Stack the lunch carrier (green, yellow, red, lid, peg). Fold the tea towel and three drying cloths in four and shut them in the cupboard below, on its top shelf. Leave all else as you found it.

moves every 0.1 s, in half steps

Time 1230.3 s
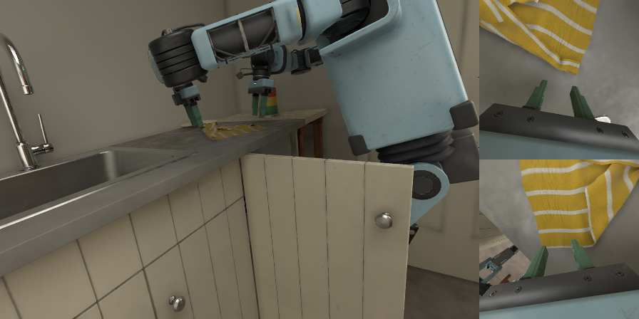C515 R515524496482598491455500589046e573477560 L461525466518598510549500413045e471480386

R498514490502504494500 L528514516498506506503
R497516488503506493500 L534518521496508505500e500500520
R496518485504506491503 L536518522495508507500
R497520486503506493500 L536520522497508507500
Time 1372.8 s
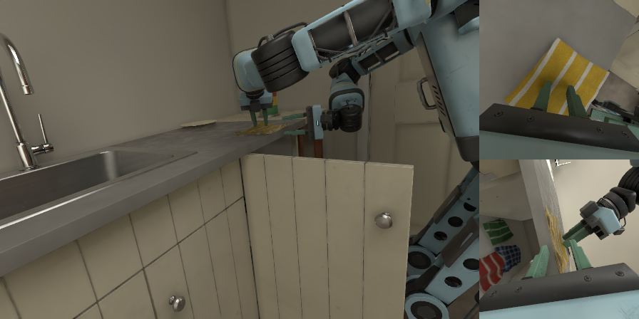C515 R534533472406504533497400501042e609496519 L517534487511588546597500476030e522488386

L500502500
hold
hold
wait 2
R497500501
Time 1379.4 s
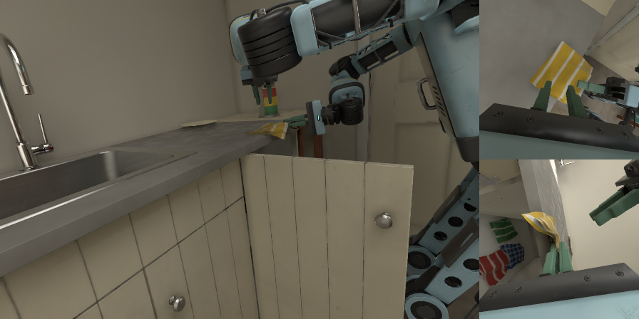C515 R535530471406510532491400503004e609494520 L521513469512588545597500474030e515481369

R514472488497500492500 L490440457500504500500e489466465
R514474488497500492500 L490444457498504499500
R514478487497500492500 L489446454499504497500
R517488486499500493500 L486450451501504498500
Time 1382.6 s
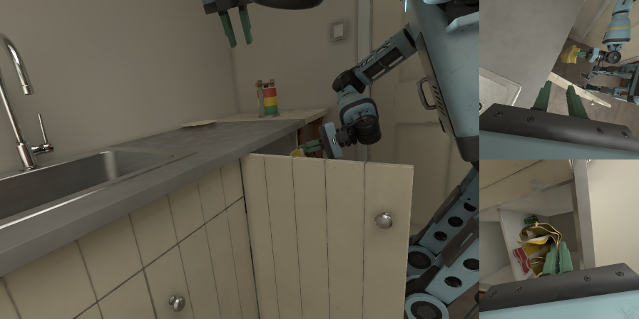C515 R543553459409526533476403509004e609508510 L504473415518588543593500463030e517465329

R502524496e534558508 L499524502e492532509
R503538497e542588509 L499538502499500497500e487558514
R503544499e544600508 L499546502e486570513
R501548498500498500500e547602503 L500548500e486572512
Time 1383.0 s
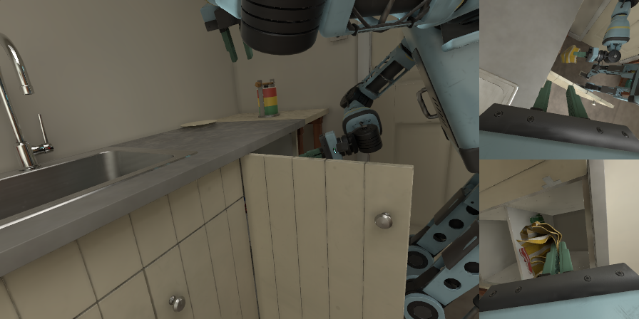C515 R544563459410528533474404509004e617524511 L504483415519589542593498463030e515476331

R501550498e547596496 L500550500e489570511
R500542500499500502500e537582494 L500544500e490560509
R500534500e526570496 L500536500e490550509
R498534499e521566496 L501534498e492550509
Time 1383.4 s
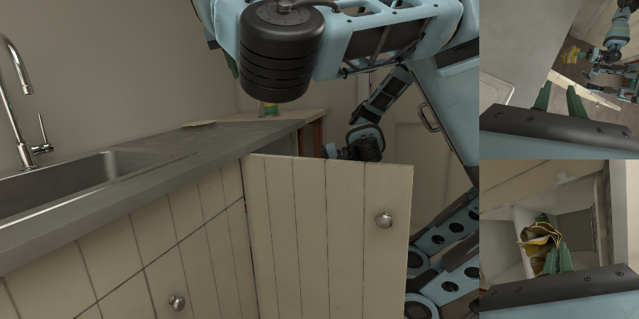C515 R544572459410528533474404510004e625543510 L504492415519588543593498463030e512489333

R498538499e525566493 L501538498e492552509
R500538500e528566490 L500538500e492550508
R500538500e528564490 L502538501e493548506
R500538500e526562489 L502538501e495548507
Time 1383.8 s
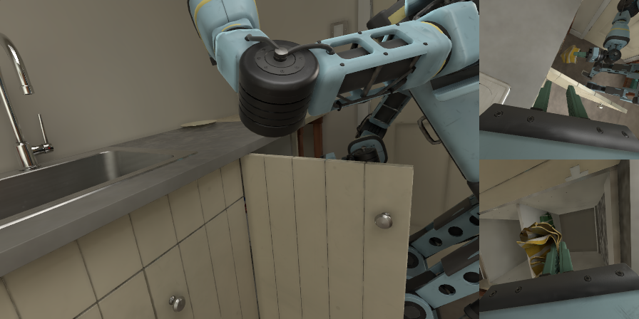C515 R544581459410528533474404510004e631557508 L504501415519588543593498463030e511500335

R498536499501500503500e525560487 L500538500e494548508
R498538499e529560484 L500538500e495548507
R499538502e529558482 L500538500e496546505
R500536500e529556482 L500536500499500502500e496544505
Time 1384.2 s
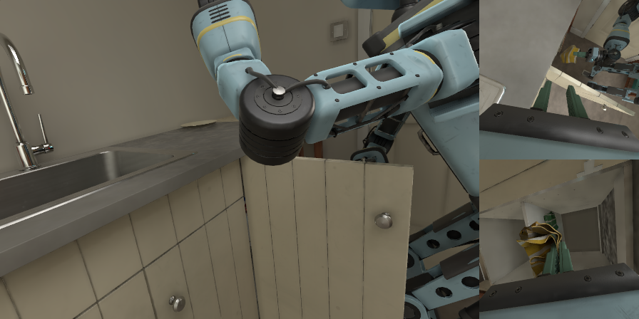C515 R544589459409527533475404509004e637570505 L504509415519588543593498463030e510511336

R500534500e531556478 L500536500e495544507
R498534499e535558474 L500534500502500501500e495546507
R498526499e534558471 L501524498e493540510
R500514500e535544469 L503514499e493526510
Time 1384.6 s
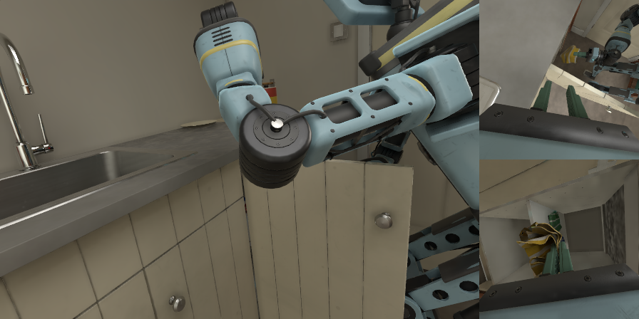C515 R544596459409527533475404509004e644583499 L504516415518588543593499463030e509520338

R500502500501500503500e528520475
Re514504488
R500502500
hold
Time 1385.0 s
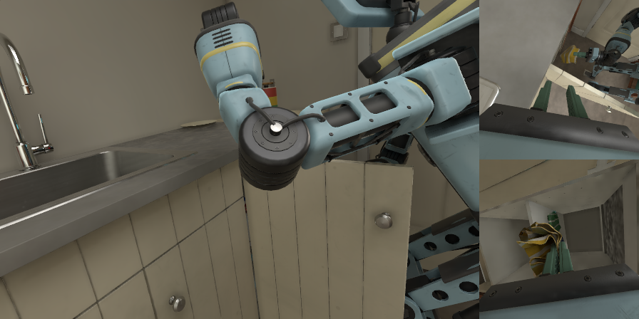C515 R543595459409525533476403509004e647586496 L504516415518588543593499463030e508521338

hold
hold
hold
hold
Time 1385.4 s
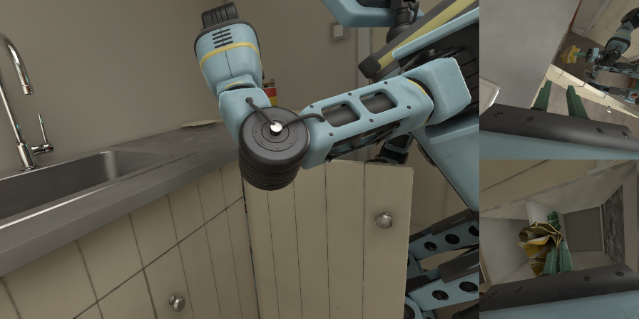C515 R543595459409525533476403509004e647586496 L504516415518588543593499463030e508521338

hold
hold
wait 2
R495502502
R488502503
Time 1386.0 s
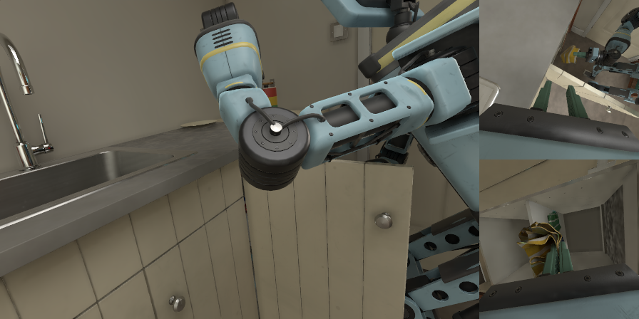C515 R543596459409526533476403509004e647586496 L504516415518588543593499463030e508521338

R473502506
R459504509
R450506511
R443506512
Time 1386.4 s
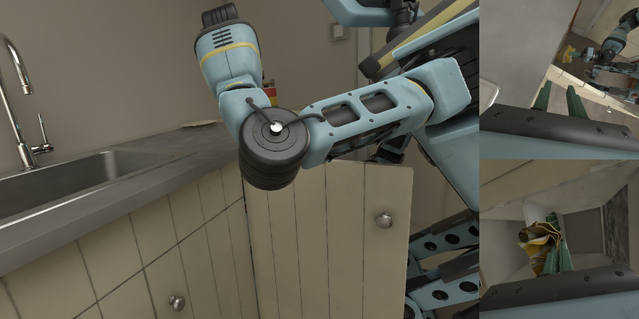C515 R535596461409525533476403509004e642585495 L504516415518588543593499463030e508521338

R443506512499500497500
R443506512e455490498
R444506515e456488501
R444506515e460490498
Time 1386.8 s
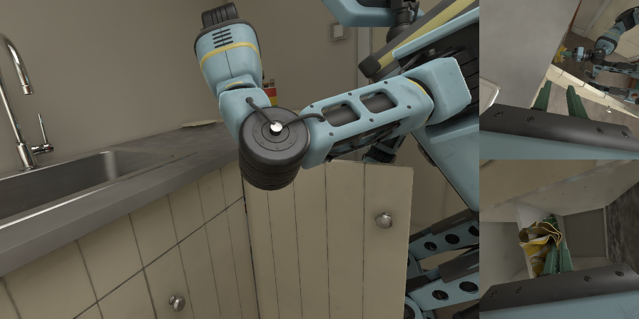C515 R524597464409526533475404509004e632583494 L504516415518588543593499463030e508521338

R448506515e462490497
R449506517
R452506521
R454508522
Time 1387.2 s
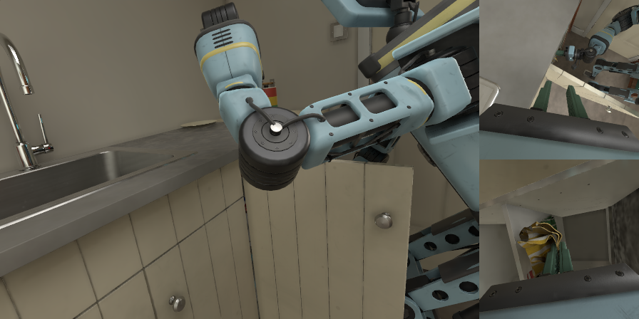C515 R511599468409526533475404509004e624581493 L504516415518588543593499463030e508521338

R457508519
R462512517
R476516511
R489524506
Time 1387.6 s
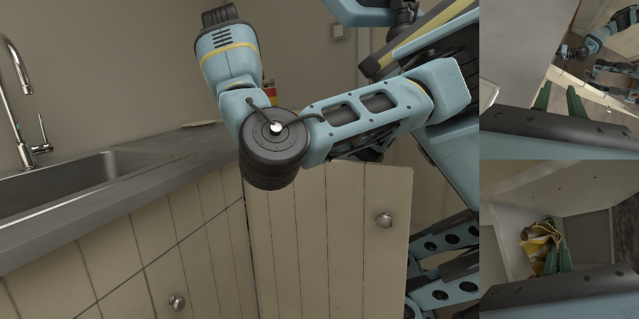C515 R503601472409527533475404509004e619579492 L504516415518588543593499463030e508521338

R495528502
R497530501
R500530500
R500530500
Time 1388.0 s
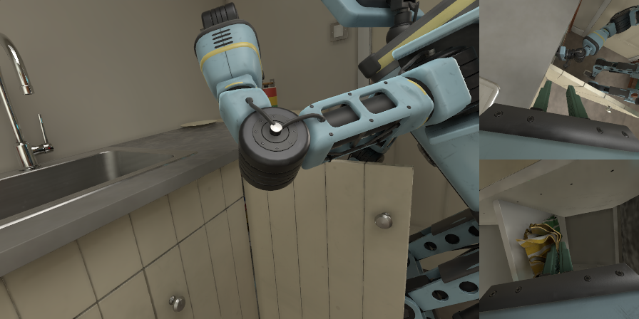C515 R502608472409526533475404509004e618580490 L504516415518588543593499463030e508521338

R503530497
R506528496e500500496
R506526496
R503524497
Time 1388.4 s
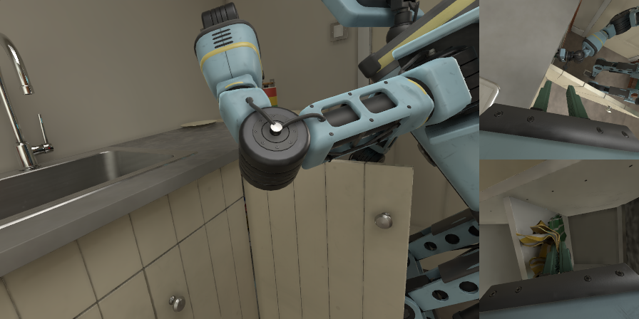C515 R503614472409526533475404509004e618580489 L504516415518588543593499463030e508521338

R504526495
R504524495
R506524496
R506522496
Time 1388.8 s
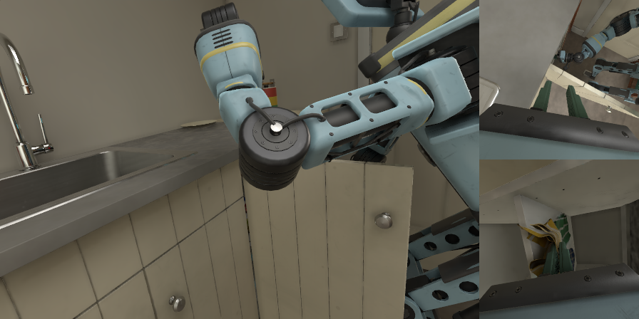C515 R504619471409526533475404509004e619581486 L504516415518588543593499463030e508521338

R503514497
R503508499
hold
hold
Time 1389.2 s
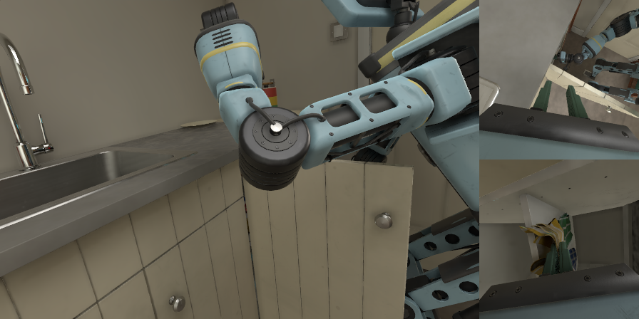C515 R504621470409526533475404509004e619581485 L504516415518588543593499463030e508521338

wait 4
R500504500499500497500
R500508500498500495500
R501512498497500492500
R501514498498500490500
